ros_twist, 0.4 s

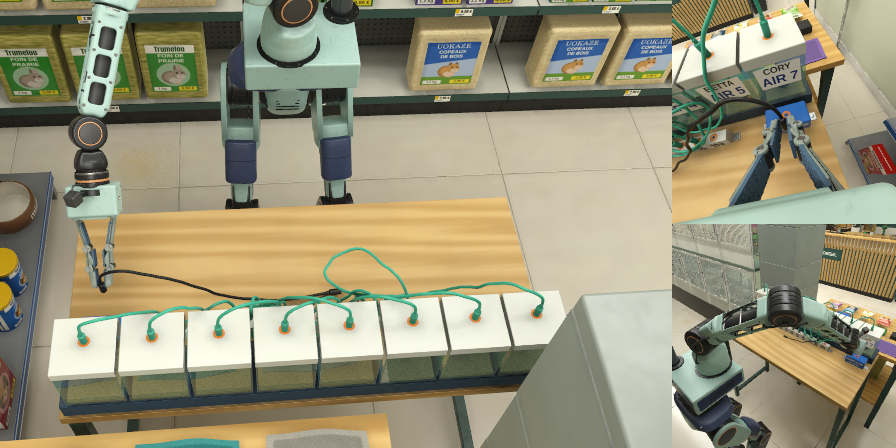R 603 -399 939, 71 1 -70, 1 -100 -1, 12. Camera 1407 -89 2280, -56 10 -82, 9 99 6

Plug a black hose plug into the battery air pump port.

twist: {linear: {x: 0.111, y: 0.001, z: -0.026}, angular: {x: 0.00, y: 0.00, z: 0.00}}
gripper: {position: 0.000}
